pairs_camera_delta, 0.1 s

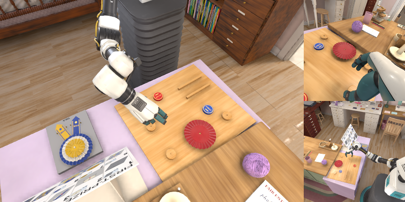R 12 45 676, 29 32 90, 75 52 -42, 62, tips 15 9 124, 23 86 126, 6 85 125, -10 40 66, -21 39 60. Base. Camera 693, -2 -55 -84

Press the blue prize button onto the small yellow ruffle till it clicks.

position x=+67 y=-13 z=+15 rotation rx=-4.7 ry=-9.7 rz=-8.5 grip=+1 thumb thumb_x=+0 thumb_y=+0 thumb_z=+0 index index_x=+0 index_y=+0 index_z=+0 middle middle_x=+0 middle_y=-1 middle_z=+0 ring ring_x=+0 ring_y=+1 ring_z=+0 little little_x=+1 little_y=+0 little_z=+0 | base forward=+0 left=+0 turn_left=+0.0
